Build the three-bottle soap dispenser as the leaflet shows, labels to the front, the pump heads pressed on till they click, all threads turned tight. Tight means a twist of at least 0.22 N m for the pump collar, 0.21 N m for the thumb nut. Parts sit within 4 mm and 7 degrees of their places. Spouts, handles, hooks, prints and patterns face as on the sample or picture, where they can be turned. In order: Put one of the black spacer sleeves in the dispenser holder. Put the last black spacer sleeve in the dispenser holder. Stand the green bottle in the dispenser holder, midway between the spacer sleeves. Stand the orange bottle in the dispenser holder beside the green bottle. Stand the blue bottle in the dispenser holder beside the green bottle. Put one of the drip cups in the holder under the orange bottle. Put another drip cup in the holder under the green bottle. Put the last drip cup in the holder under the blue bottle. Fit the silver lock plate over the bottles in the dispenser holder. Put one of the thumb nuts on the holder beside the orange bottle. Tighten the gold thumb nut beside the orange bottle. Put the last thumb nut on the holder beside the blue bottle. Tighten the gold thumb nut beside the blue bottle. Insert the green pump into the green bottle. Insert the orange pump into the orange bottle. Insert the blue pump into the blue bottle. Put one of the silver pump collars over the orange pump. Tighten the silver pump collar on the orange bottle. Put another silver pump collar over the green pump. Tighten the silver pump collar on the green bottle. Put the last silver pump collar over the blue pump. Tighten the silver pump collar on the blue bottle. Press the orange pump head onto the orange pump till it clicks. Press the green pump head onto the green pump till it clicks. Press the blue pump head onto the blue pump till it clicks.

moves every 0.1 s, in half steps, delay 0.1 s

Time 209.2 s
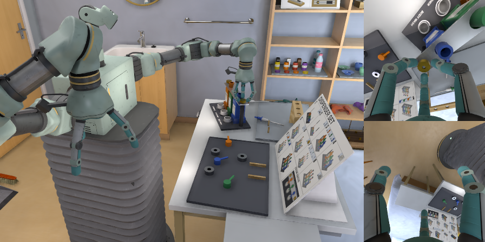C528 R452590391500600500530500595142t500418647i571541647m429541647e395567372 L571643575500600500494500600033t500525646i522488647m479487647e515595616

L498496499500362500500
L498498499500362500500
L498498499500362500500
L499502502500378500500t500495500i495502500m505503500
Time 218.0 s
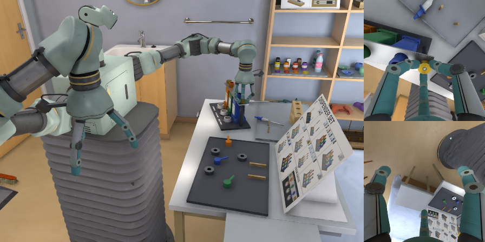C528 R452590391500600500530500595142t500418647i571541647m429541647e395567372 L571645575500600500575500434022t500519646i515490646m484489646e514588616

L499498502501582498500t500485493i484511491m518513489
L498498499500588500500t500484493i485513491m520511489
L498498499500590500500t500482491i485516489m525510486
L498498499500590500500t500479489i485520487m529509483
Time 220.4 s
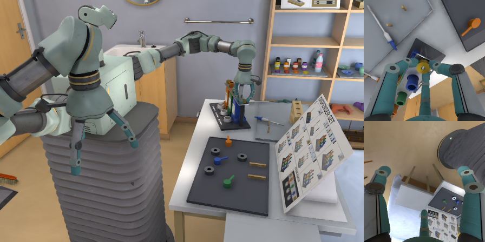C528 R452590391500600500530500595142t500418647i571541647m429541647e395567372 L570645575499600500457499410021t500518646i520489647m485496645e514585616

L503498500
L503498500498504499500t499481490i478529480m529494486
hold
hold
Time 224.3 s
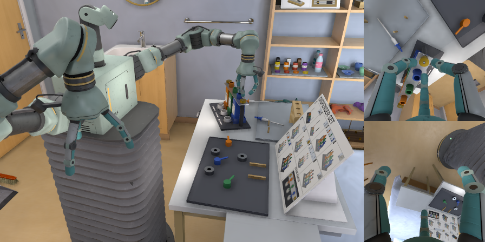C528 R446590393500600500534500594142t500418647i571541647m429541647e388567377 L574634572500600500450500414034t500525647i522487647m479488646e517580615

B488530454
B486536446
B484541439
L499498502 B483545432
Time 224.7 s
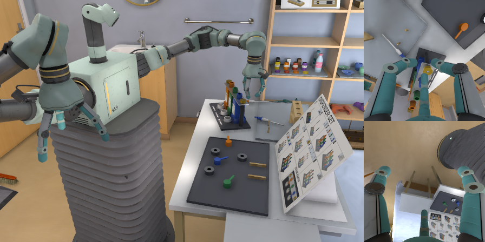C528 R427590406500600500548500588142t500418647i571541647m429541647e368567398 L580634563500600500437500422034t500525647i522487647m479488647e531580614

B481549426
B480552421
B480554418
B480556416
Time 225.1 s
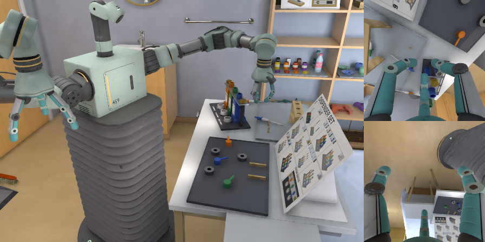C528 R403590429500600500566500575142t500418647i571541647m429541647e344567434 L587634549500600500422500438034t500525647i522487647m479488646e550580609

B479557414
B479558413
B480557415
B480555418
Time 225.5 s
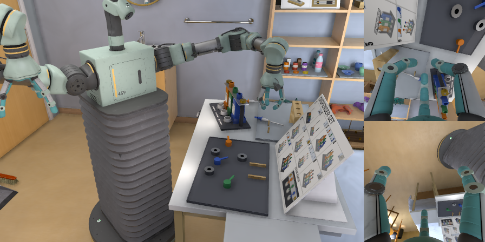C528 R384590460500600500582500557142t500418647i571541647m429541647e327567480 L591634531499600500409500459034t500525647i522487647m479488646e571580598

B481552421
B481550425
B483546430
B484542436
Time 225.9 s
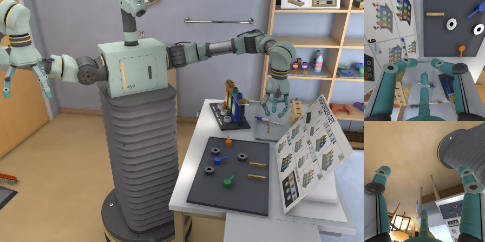C528 R373590490500600500593500537142t500418647i571541647m429541647e322567522 L591634515499600500402499480034t500525647i522487647m479488646e585580585

B486537444
B487532452
B489525461
B492519470
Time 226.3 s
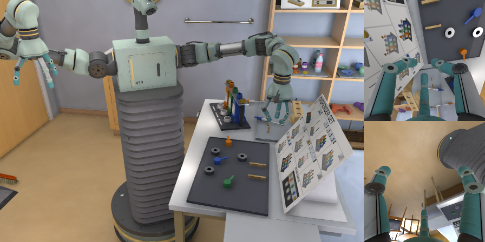C528 R370590511500600500597500524142t500418647i571541647m429541647e324567550 L590635505499600500400499494034t500525647i522487647m479488646e593580574

B494513480
B497507489
hold
hold
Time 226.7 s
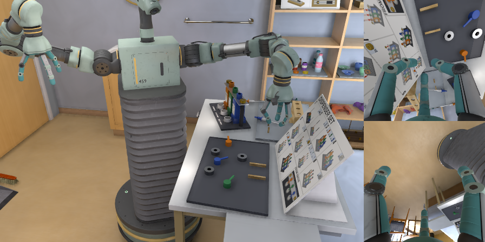C528 R370590517500600500598500520142t500418647i571541647m429541647e325567558 L589634502499600500400499498034t500525647i522487647m479488646e595579571

hold
hold
hold
hold
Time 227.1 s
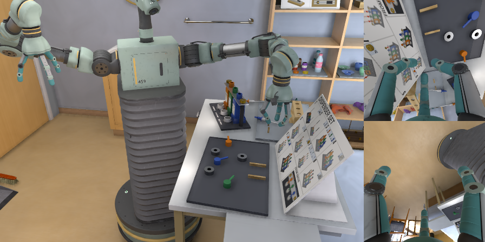C528 R369590517500600500598500520142t500418647i571541647m429541647e325567557 L588634501500600500400500498034t500525647i522487647m479488646e595580572

hold
hold
L499494502
L499482504500496500500t500509500i507496500m492495500
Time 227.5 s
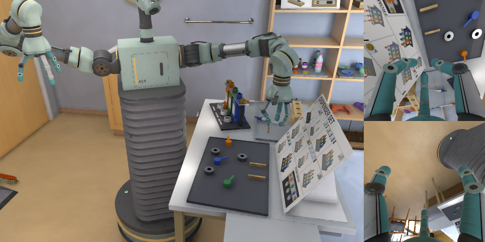C528 R369590517500600500598500520142t500418647i571541647m429541647e325567557 L588634502499600500400499498034t500525647i522487647m479488646e595579572

L505466511500492500500t500517500i514492500m485491500
L518444530500484500500t500524500i521488500m479488500
L533432553500476500500t500526500i524487500m476486500
L549436579500474500500t500523500i521488500m479488500
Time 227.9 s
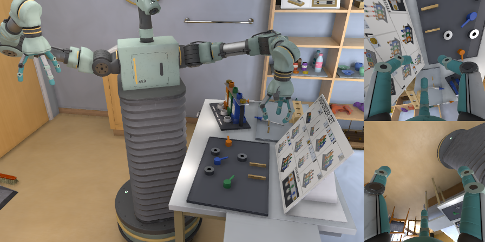C528 R369590517500600500598500520142t500418647i571541647m429541647e325567557 L591627505499600500400499490079t500549647i541476647m459476647e596576575

L558452598500474500500t500514499i514492499
L566470607500476500500
L572482608500476500500
L580490604500478500500t500501500
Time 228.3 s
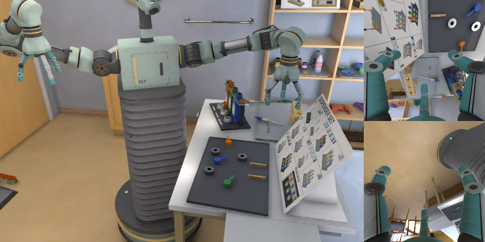C528 R369590517500600500598500520142t500418647i571541647m429541647e325567557 L601621522499600499403499475109t500562646i554469647m446469647e601577591

L588492597501476498500
L596492586501476498500
L603492576501476498500
L611492565502476501500
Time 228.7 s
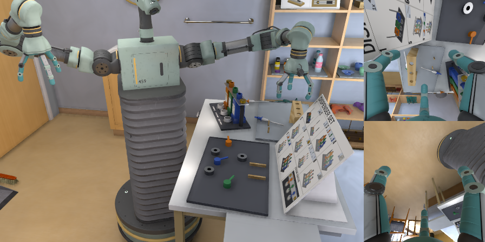C528 R369590517500600500598500520142t500418647i571541647m429541647e325567557 L617620537500600499407500462110t500563647i555468646m446469647e603581603

L615494556502476501500
L618508545501472498500
L614528540501468498500
L600558532501466498500
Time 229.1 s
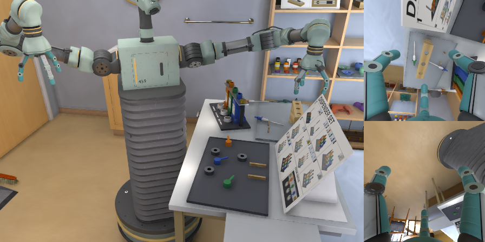C528 R369590517500600500598500520142t500418647i571541647m429541647e325567557 L637621545499600500415499448110t500563647i555468646m446469647e603581604

L582582527501466498500
L558604519500470497500
L541616515500472497500
L525624510500476497500
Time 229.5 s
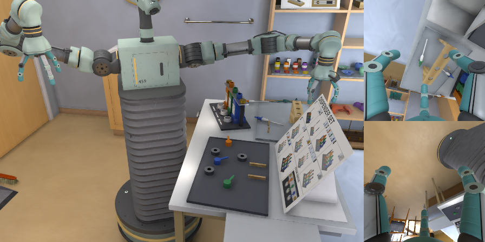C528 R370590517500600500598500520142t500418647i571541647m429541647e325567557 L649637549499600500425500433110t500563647i555468646m446469647e604587602

L514624508498478499500
L505624503498480499500
L500618503498480499500
L499596502498484499500
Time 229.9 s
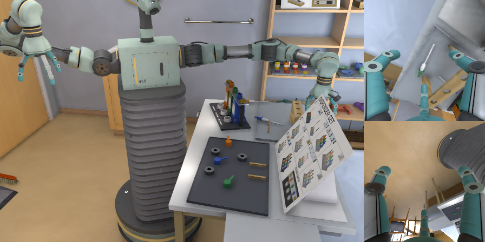C528 R370590517500600500598500520142t500418647i571541647m429541647e325567557 L651659549500600500434500424110t500563647i555468646m446469647e604594602

L498568503498488499500
L497534500
L497512500
hold
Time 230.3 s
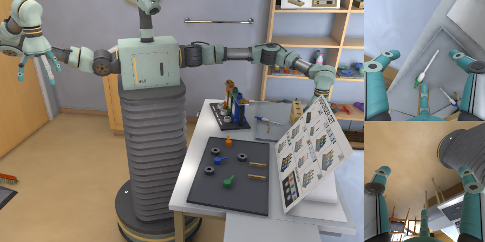C528 R370590517500600500598500520142t500418647i571541647m429541647e325567557 L651668549500600500439500421110t500563647i555468646m446469647e604597602

L496498502500500500500
hold
L499496502
L499496502
L495502504
L484512508
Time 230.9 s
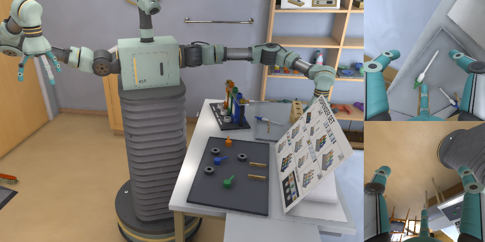C528 R370590517500600500598500520142t500418647i571541647m429541647e325567557 L651668549500600500439500421110t500563647i555468646m446469647e604597602

L480526510
L483538510
L493540507
L502532504
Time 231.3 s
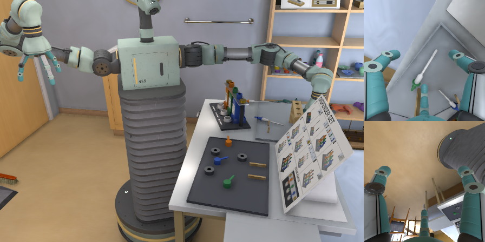C528 R370590517500600500598500520142t500418647i571541647m429541647e325567557 L648673551500600500439500421110t500563647i555468646m446469647e604599604

L512518501
L516506502
L519500501
L519498501
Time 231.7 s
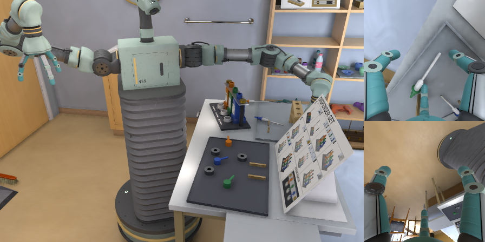C528 R370590517500600500598500520142t500418647i571541647m429541647e325567557 L650677551500600500439500421110t500563647i555468646m446469647e604600601

L520496500
L520496500
L518486498
L516470499
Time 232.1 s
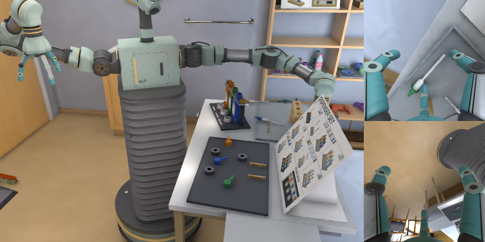C528 R370590517500600500598500520142t500418647i571541647m429541647e325567557 L654677551500600500439500421110t500563647i555468646m446469647e604600597

L510454500
L504446501
L499454502
L498470503
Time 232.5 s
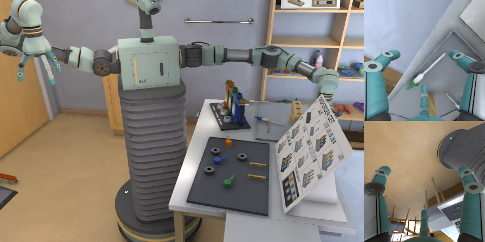C528 R370590517500600500598500520142t500418647i571541647m429541647e325567557 L656670550500600500439500421110t500563647i555468646m446469647e604598597

hold
L499494502
hold
hold
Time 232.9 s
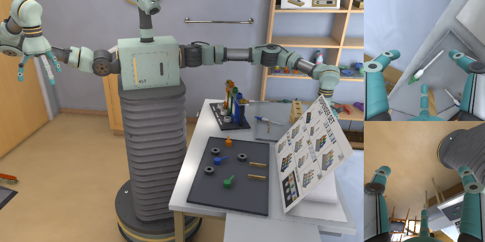C528 R370590517500600500598500520142t500418647i571541647m429541647e325567557 L656668550500600500439500421110t500563647i555468646m446469647e604597597

hold
hold
L496496502
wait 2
L497496500
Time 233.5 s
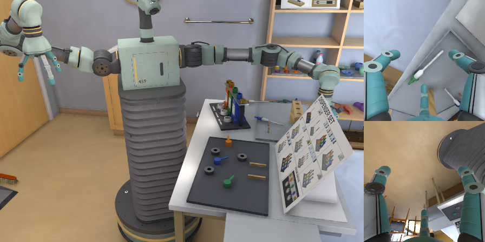C528 R370590517500600500598500520142t500418647i571541647m429541647e325567557 L656668550500600500439500421110t500563647i555468646m446469647e604597597

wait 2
L498496503500496500500t500491500i492504500m507504500
L500496507500492500500t500487500i489506500m510506500
L501496513500484500500i489506500m510506500
L503496517500478500500t500494500i489506500m510506500
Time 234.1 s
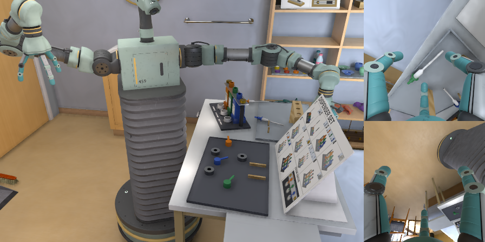C528 R370590517500600500598500520142t500418647i571541647m429541647e325567557 L656668551500600500442500419089t500552647i546473646m454473647e604597597

L503496520500472500500t500497500i490506500m510506500
L504496522500468500500t500497500i490506500m510506500
L505496523500466500500t500495500i490506500m510506500
L507496525500466500500t500488500i490506500m511506500
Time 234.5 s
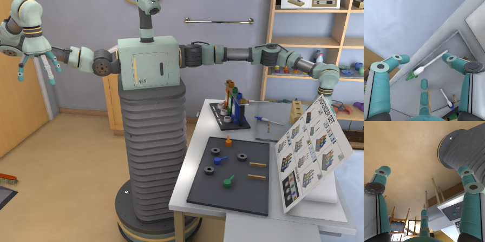C528 R370590517500600500598500520142t500418647i571541647m429541647e325567557 L657668554500600500457500410069t500548647i534480647m465480647e604598600

L507496525500466500500t500488500i496503500m505503500
L504496525500466500500t500488500i496503500m505503500
L504496525500466500500t500498499i496502499m505503499
L505496523498466499500t500492498i486508496m514508496
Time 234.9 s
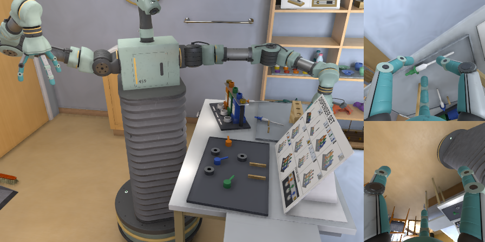C528 R370590517500600500598500520142t500418647i571541647m429541647e325567557 L658668558499600500476500403050t500535647i528484646m472484647e604598602

L505496523498466499500t500498500i498501500m502501500
L505496523501466498500t500490498i491505497m509505496
L505496523500466500500t500499501i506497502m494496502
L504496525500466500500
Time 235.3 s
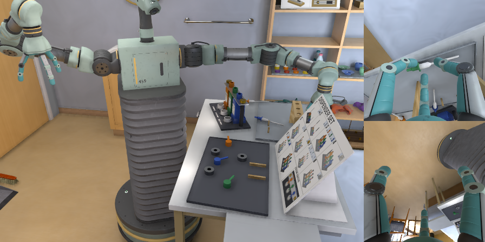C528 R370590517500600500598500520142t500418647i571541647m429541647e325567557 L659668562500600500495500400034t500528645i520488644m480488644e605598605

L504496525500466500500
L504496525500466500500i503498501
L504494522500468500500
L505496521500470500500
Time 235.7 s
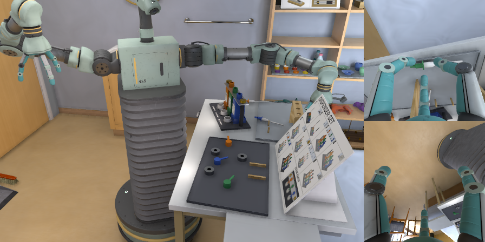C528 R370590517500600500598500520142t500418647i571541647m429541647e325567557 L660668566500600500515500401045t500530646i527485647m474484647e605599608

L503496517500476500500
L502496511500484500500
L500496507
hold
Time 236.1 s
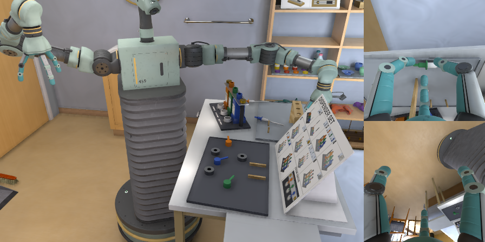C528 R370590517500600500598500520142t500418647i571541647m429541647e325567557 L661667568500600500526500404045t500530646i527485647m474484647e605599609

hold
hold
L491504506
L484514508
L483528510
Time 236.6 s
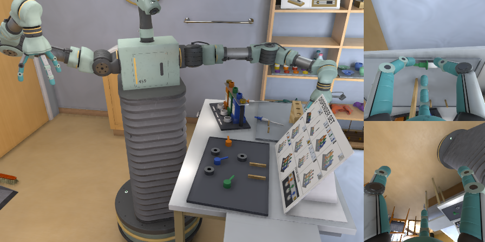C528 R370590517500600500598500520142t500418647i571541647m429541647e325567557 L660668568500600500526500404045t500530646i527485647m474484647e604599610

L484536508
L490538507
L492534504
L496520502
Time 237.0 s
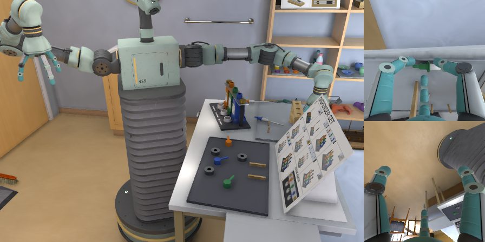C528 R370590517500600500598500520142t500418647i571541647m429541647e325567557 L658675569500600500526500404045t500530646i527485647m474484647e604600612

hold
hold
Lt500496500i496502500m504503500
Lt500495500m505503500
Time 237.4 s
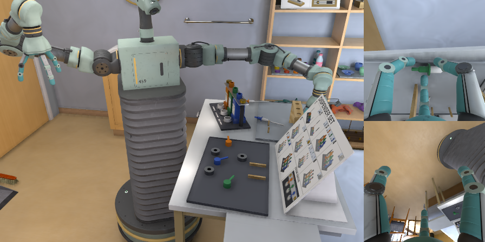C528 R370590517500600500598500520142t500418647i571541647m429541647e325567557 L658676569500600500526500404044t500530646i526485647m474485647e604601612

L499496502501498498500i495503500
Lt500495500i495503500m505503500
Lt500495500i496503500m505503500
L497498500500500500500t500495500i495503500m505503500
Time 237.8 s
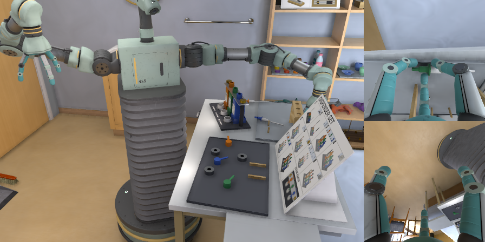C528 R370590517500600500598500520142t500418647i571541647m429541647e325567557 L658676569500600500527500404030t500523646i520488647m480488647e604601612

Lt500495500i495503500m505503500
Lt500495500i495502500m505503500
L499496502t500495500i495503500m505503500
Lt500501500i495503500m500501499
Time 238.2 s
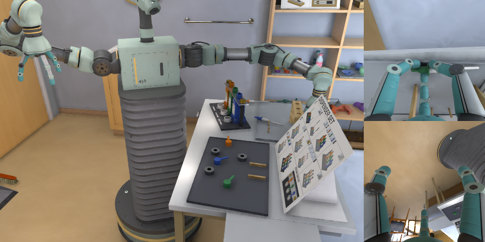C528 R370590517500600500598500520142t500418647i571541647m429541647e325567557 L658677569500600500527500404021t500519647i515491647m484490648e604601611

Lt500501500i495503500m500501499
Lt500497499i498501499m505503498
Lt500492497i494503496m510505496
Lt500491497i493504495m512507495
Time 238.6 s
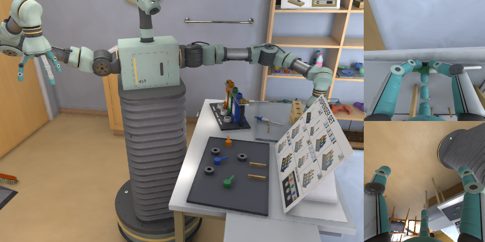C528 R370590517500600500598500520142t500418647i571541647m429541647e325567557 L658676569500600500527500404018t500518647i513494647m484490647e604601611

Li493503496
Li494501498
Li495499499m509509495
hold
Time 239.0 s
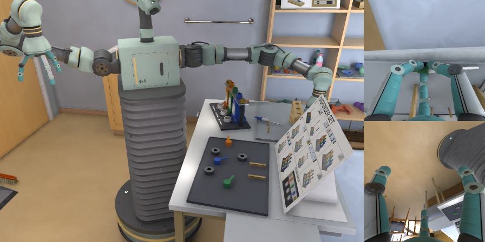C528 R370590517500600500598500520142t500418647i571541647m429541647e325567557 L658676569500600500527500404015t500517646i511496645m485489647e604601611

hold
L499484502
L499466502
L498436503
